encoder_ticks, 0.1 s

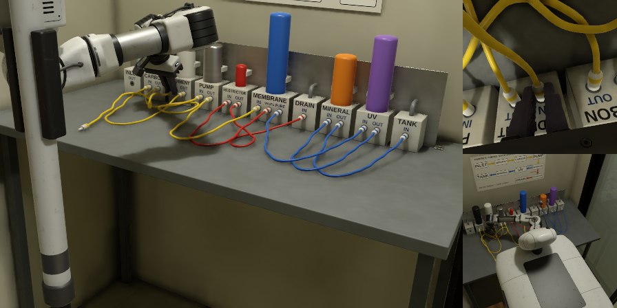R joints 32 101 -99 95 74 -68 68, 868 136 51, 47 0 -88, -1 100 0, 12. Torso joints 595. Base. Camera -470 -852 479, 81 46 -36, 51 -86 4
2413,3198,926,3126,2891,1272,2817,12,595,0,0,2048

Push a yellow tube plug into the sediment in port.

2415,3199,926,3129,2891,1271,2819,25,595,0,0,2048
